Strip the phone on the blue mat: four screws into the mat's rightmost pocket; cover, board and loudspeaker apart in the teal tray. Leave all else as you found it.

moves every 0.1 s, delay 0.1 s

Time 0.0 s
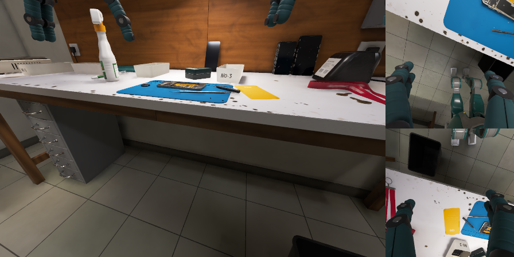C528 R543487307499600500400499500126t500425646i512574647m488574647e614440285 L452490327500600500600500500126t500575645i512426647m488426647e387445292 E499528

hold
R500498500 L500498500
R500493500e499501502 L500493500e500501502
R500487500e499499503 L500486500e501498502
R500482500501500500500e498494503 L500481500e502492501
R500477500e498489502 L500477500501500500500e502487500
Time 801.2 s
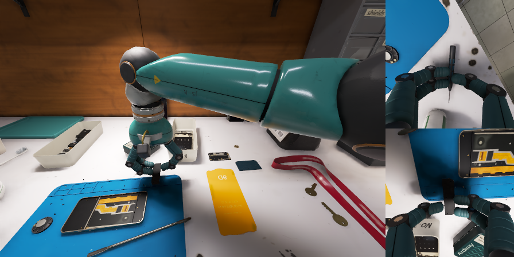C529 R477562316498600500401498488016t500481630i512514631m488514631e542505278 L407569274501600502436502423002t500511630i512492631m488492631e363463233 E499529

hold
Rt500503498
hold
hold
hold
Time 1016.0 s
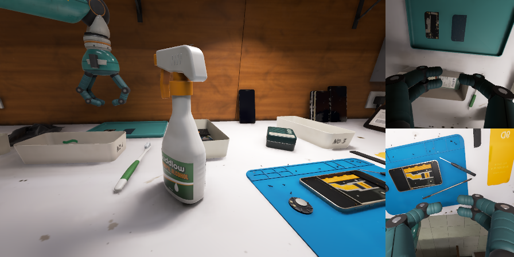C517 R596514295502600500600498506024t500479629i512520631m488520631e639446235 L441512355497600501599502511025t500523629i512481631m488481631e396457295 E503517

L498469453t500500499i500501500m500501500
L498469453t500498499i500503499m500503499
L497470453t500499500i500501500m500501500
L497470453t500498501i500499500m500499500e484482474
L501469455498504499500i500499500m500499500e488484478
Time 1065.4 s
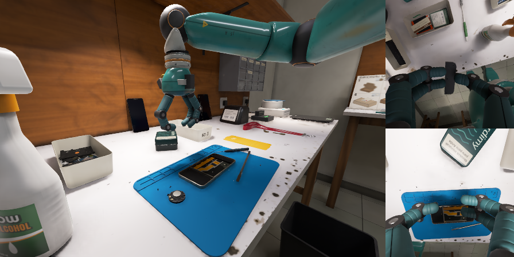C515 R492519340502600502567497575035t500473629i512526630m488526630e566470338 L414468247498600499594502533012t500516630i512486630m488486630e375438190 E466514

hold
B500499500
B500497500
B501494500
B501490500
B502487500
B502484500
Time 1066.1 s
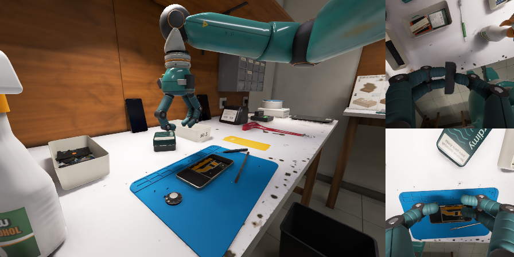C514 R490520343502600502566497575035t500473629i512526630m488526630e564471342 L412469249499600499594502534012t500516630i512486630m488486630e374439193 E466514

B502481500
B502478500
B503476500
Lt500497498i500502500 B503473501
B503471501
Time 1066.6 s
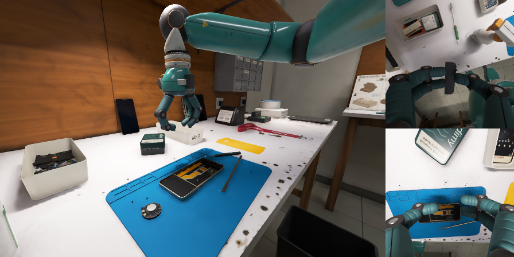C514 R493522341502600502566497575035t500473629i512526630m488526630e567473339 L415471247498600499594502533012t500516630i512486630m488486630e376441191 E466514

B504469500
B504467500
B504465500
B504464500
B504463500
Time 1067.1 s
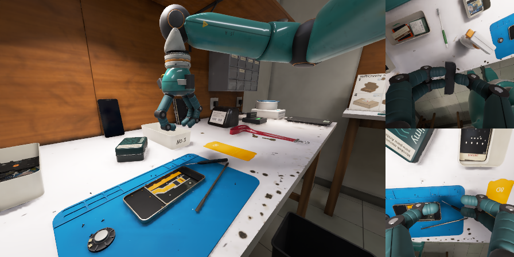C514 R493522341502600502567497574035t500473629i512526630m488526630e567473338 L414471247498600499594502533012t500516630i512486630m488486630e375441191 E466514

B504462501
B505461501
B505461500
B504461500
B504461500
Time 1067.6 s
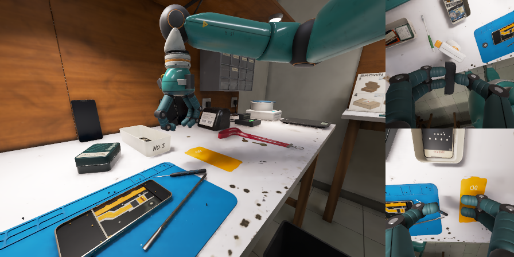C514 R495523343502600502567497575035t500473629i512526630m488526630e568474340 L416472249498600499594502533012t500516630i512486630m488486630e377442193 E466514

B505461500
B505462500
B504463501
B504464501
B504466500
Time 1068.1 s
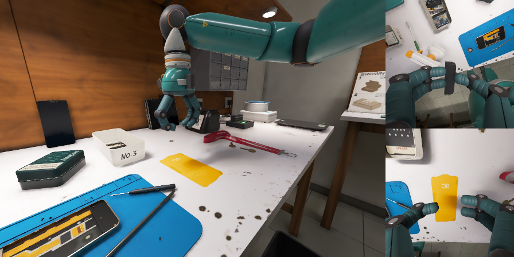C514 R493523342502600502566497575035t500473629i512526630m488526630e566474339 L415471248498600499594502533012t500516630i512486630m488486630e376442191 E466514

B504467500
B503469500
B503471500
B503474500
B503476501
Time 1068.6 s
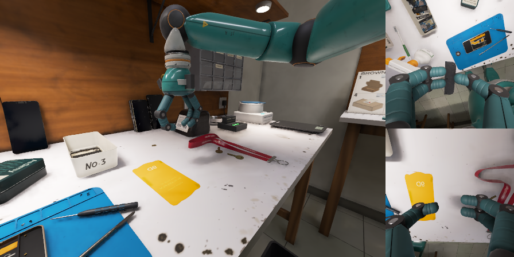C515 R491525344501600502566497575035t500473629i512526630m488526630e565475342 L414473250498600499594502534012t500516630i512486630m488486630e375443193 E466514

B503479501
B502482500
B501484500
B501487500
B501491500
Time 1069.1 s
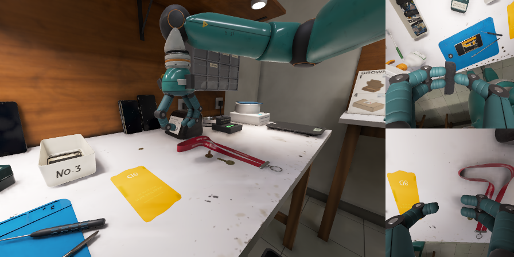C514 R492523341501600502566497575035t500473629i512526630m488526630e565474339 L414472247498600499594502534012t500516630i512486630m488486630e375442190 E466514

B501494500
hold
hold
hold
L505504508498508499500
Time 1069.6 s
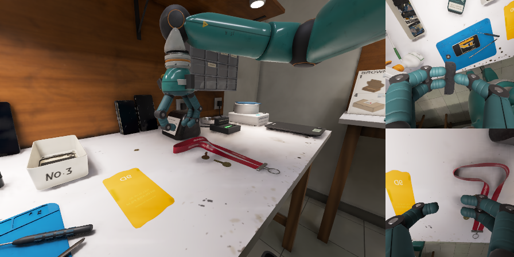C513 R490524340501600502567497574035t500473629i512526630m488526630e563475337 L411473247498600499594502533012t500516630i512486630m488486630e372443190 E466514

L511509517496515499500e500500526
L514512521495518499500e503495529
L514512520496518499500e505493527
L513513519496518499500e505495527
L512514519496518500500e506495527
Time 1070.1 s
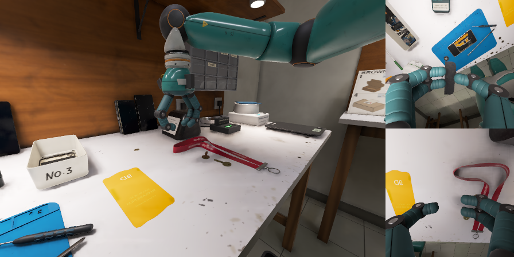C514 R490524340502600502567497574035t500473629i512526630m488526630e563475337 L416477254499600493600502509012t500515630i512486630m488486630e373441202 E466514

L512516519495519500500e506499529
L512517518495518500500e508499529
L512517518496518501500e509497527
L511517517496518501500e510500528
L511519517496518501500e511499527
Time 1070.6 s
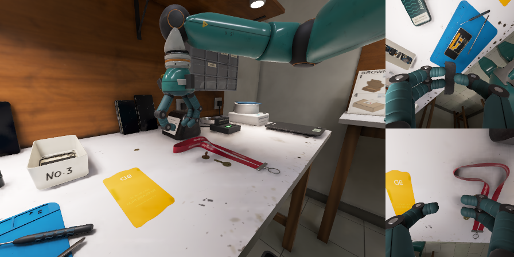C513 R490524340502600502567497574035t500473629i512526630m488526630e563475337 L423486264494599484597501474012t500515630i512486630m488486630e377440217 E466514

L510520517496518502500e512499526
L510519517496518502500e513500526
L509520516496518502500e514498524
L508521516496518503500e514500524
L508521515497518503500e514506525
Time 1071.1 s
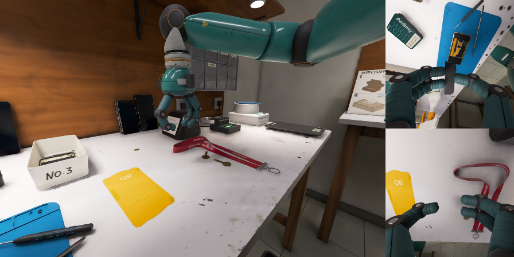C513 R490524340502600502567497574035t500473629i512526630m488526630e563475337 L428496273485597479582501443012t500515630i512486630m488486630e384440232 E466514

L508522515497518503500e513511524
L507521514497518503500e515504521
L506521514497518504500e517500520
L506520514498518504500e516500518
L506521513498518504500
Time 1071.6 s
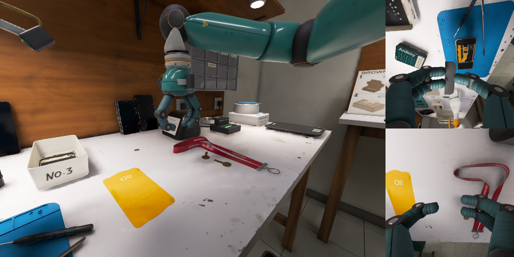C513 R490524340502600502567497574035t500473629i512526630m488526630e563475337 L432508281471594480558500419012t500515630i512486631m488486630e392442244 E466514

L505520513498518504500
L504520512498519505500
L503520512498519505500
L503519511499518505500
L502519511499518505500
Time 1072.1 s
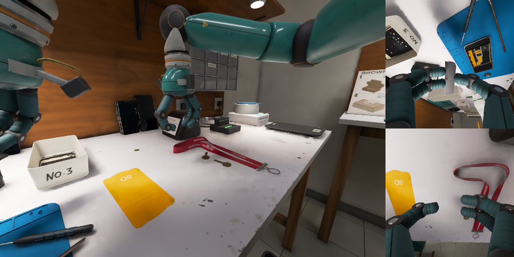C513 R490524340502600502567497574035t500473629i512526630m488526630e563475337 L434519288458590488527500404012t500515630i512486631m488486630e399447253 E466514

L502518510500518505500
L501517509500518505500
L501516508500518505500
L500515508500518505500
L499514508501518504500
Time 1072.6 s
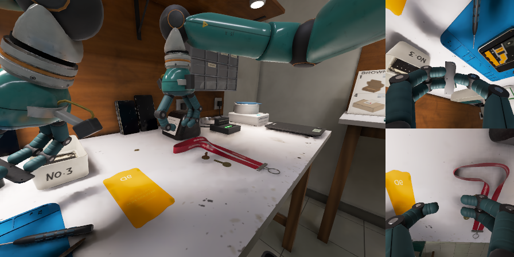C513 R490524340502600502567497574035t500473629i512526630m488526630e563475337 L435529294448585503493500400012t500515630i512486631m488486630e404452258 E466514

L498513506501518504500
L498511505501518505500
L498510504502517505500
L498506502502511503500
L499502500
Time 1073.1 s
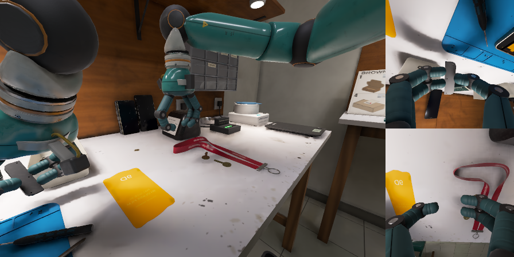C513 R490524340502600502567497574035t500473629i512526630m488526630e563475337 L434535298445580523460500408012t500515630i512486631m488486630e404454259 E466514

hold
hold
L499503501t500497498i500502499m500501500
L498506501499499500500i500501499
L498508501499499501500t500498498
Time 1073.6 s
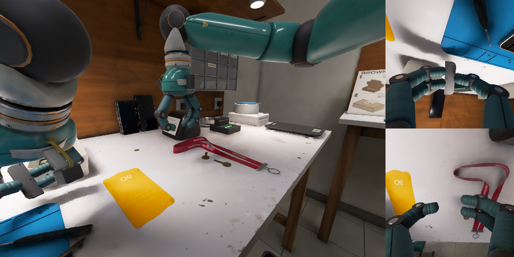C513 R490524340502600502567497574035t500473629i512526630m488526630e563475337 L434537298445580526458500409012t500515630i512486631m488486631e404454259 E466514

L498508501m500501500
L498507501
L499506500i500501500
hold
hold
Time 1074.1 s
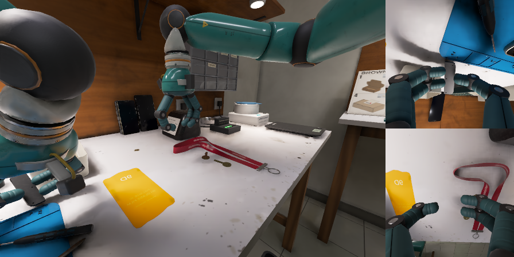C513 R490524340502600502567497574035t500473629i512526630m488526630e563475337 L433540298444579525458499409013t500515629i512485631m488486631e405457259 E466514

hold
L499500501t500499500
L498501501i500502499
L499502501
L500503500m500501499
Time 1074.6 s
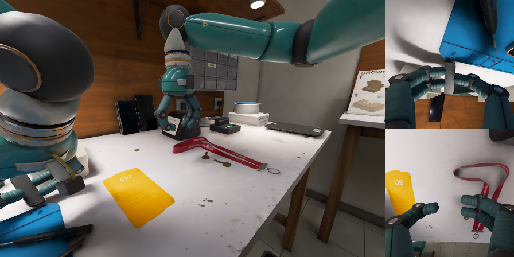C513 R490524340502600502567497574035t500473629i512526630m488526630e563475337 L433540299444579525458499409013t500515629i512486631m488486631e404457259 E466514

hold
hold
hold
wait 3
L501501499
L502501498
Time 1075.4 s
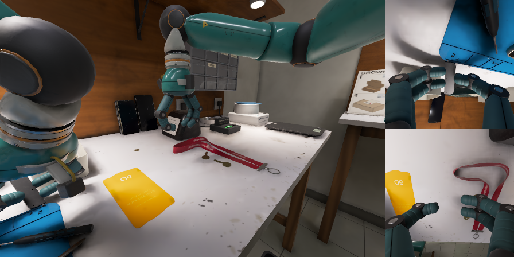C513 R490524340502600502567497574035t500473629i512526630m488526630e563475337 L433541299444579525458499409013t500515630i512486631m488486631e405457259 E466514

L502500498
L502500498
hold
L502500499
L502500498
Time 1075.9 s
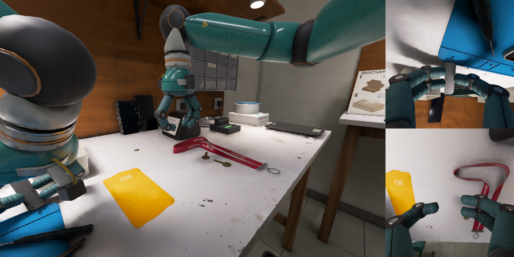C513 R490524340502600502567497574035t500473629i512526630m488526630e563475337 L434541298444579525458499409013t500515630i512486631m488486631e405458260 E466514

hold
hold
hold
hold
hold
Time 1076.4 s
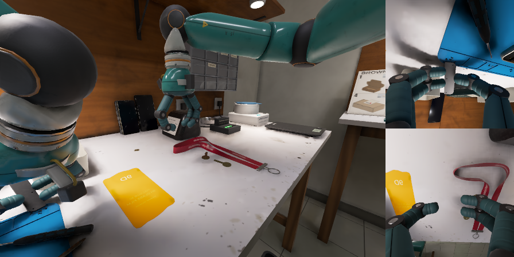C513 R490524340502600502567497574035t500473629i512526630m488526630e563475337 L434541297444579525458499409013t500515630i512486631m488486631e405458260 E466514

hold
hold
L500497500
L500494500
L501488500
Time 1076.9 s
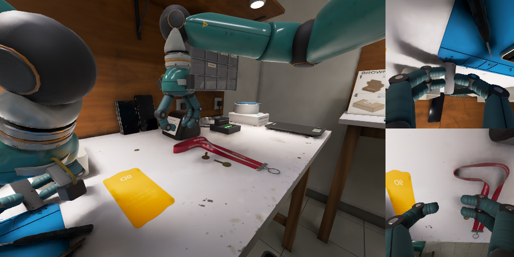C513 R490524340502600502567497574035t500473629i512526630m488526630e563475337 L434540297444579525458499409013t500515630i512486631m488486631e405457260 E466514

L502484499
L502488499
hold
L500500500
hold
L500496500
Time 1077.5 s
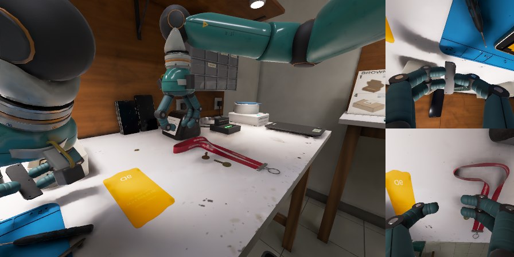C513 R490524340502600502567497574035t500473629i512526630m488526630e563475337 L435536297444579525458499409013t500515630i512486631m488486631e405454259 E466514

L503477499
L506460497
L505470497
L501490499
hold
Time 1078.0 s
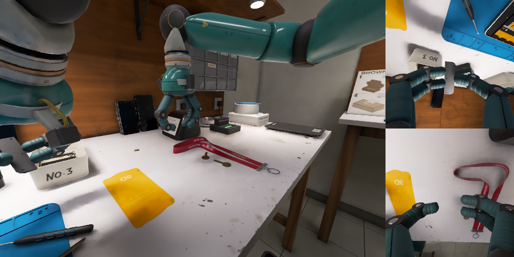C513 R490524340501600502567497574035t500473629i512526630m488526630e563475337 L436524296445579525458499409013t500515630i512486631m488486631e405446257 E466514

hold
hold
hold
B496499500
B486498500
B471496500
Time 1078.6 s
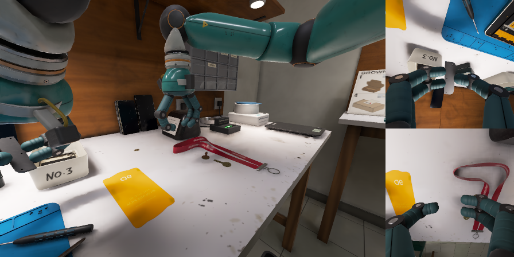C513 R490524340502600502567497574035t500473629i512526630m488526630e564475337 L436524296444579525458499409013t500515630i512486631m488486631e405446257 E466514

B457495500
L503497497 B447493500
B443493500
B444493499
B450494499
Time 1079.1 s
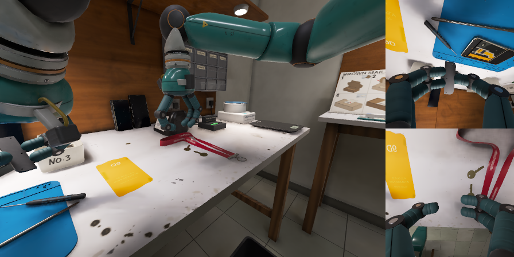C514 R492523338501600502565497576035t500473629i512526630m488526630e566474337 L440523293444579524460499408013t500515630i512486631m488486631e409445253 E466514

B460495500
B473496500
B488498500
hold
hold
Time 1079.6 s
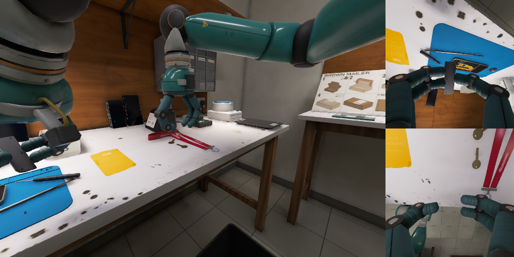C514 R492525342501600503567497574035t500473629i512526630m488526630e565476340 L439524298444579525458499409013t500515630i512486631m488486631e407447259 E466514

hold
hold
hold
hold
hold
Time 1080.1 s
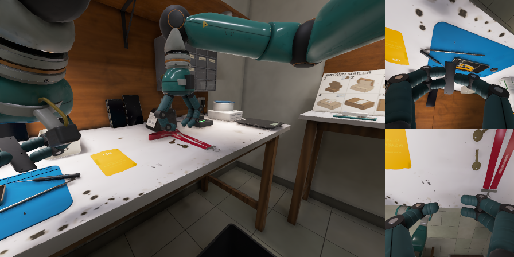C514 R492525342502600502567497574035t500473629i512526630m488526630e565476339 L439525298444579525458499409013t500515630i512486631m488486631e407447259 E466514

E507507
E530527
E562557
E592584
E607598
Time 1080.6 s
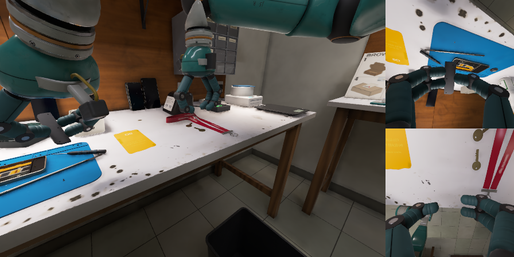C519 R504523341502600502573497568035t500473629i512526630m488526630e577474332 L447523302447579530450499413013t500515630i512486631m488486631e412445266 E474522

E602593
E577571
hold
hold
hold
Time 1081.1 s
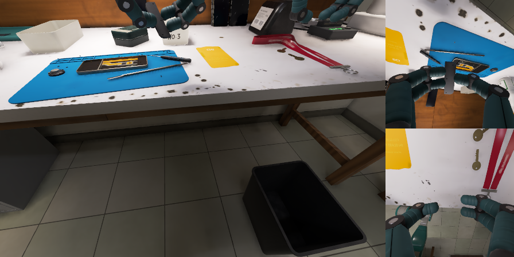C544 R556512330502600501597497525035t500473629i512526630m488526630e616463287 L487512322467579551415499447013t500515630i512486631m488486631e439434307 E499545

hold
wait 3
E500506
E500523
E500542
E500548
